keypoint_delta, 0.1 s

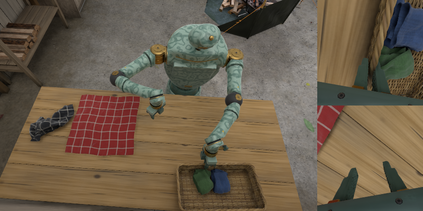R -5 990 477, -1 100 0, 68 1 73, 50. L 279 1049 188, 0 93 -36, 2 -36 -93, 9. Base. Camera 1900, 1 88 48, 100 -1 0

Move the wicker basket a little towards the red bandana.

R500500501 L491499507499499500500497492 B500500500
